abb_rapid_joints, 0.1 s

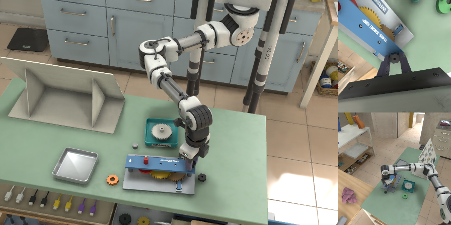R joints 56 86 -85 99 87 -95 -24, 759 -64 941, 0 0 -100, -92 40 0, 26. Torso joints 672. Base. Camera 1568 -28 2008, -69 -11 -72, -21 98 6
MoveAbsJ [56.2,86.4,-85.1,98.7,87.1,-95.3,-24.4], vmax, fine, tool0;
g_MoveTo 25.9;
Set_torso [672.0];
Set_base [0.0,0.0,0.0];

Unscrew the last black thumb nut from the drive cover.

MoveAbsJ [56.2,86.5,-85.9,98.7,86.6,-94.9,-53.3], vmax, fine, tool0;
g_MoveTo 0.0;
Set_torso [677.5];
Set_base [0.0,-0.1,0.0];
